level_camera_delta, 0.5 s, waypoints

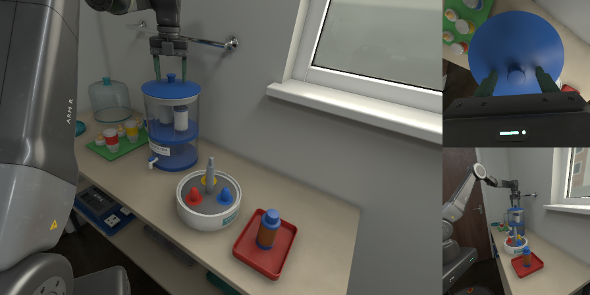R -148 229 741, 0 100 0, 100 0 3, 72. Base. Camera 1297, 4 55 83, 100 -8 0

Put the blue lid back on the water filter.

R500488500500500500538 B501500500
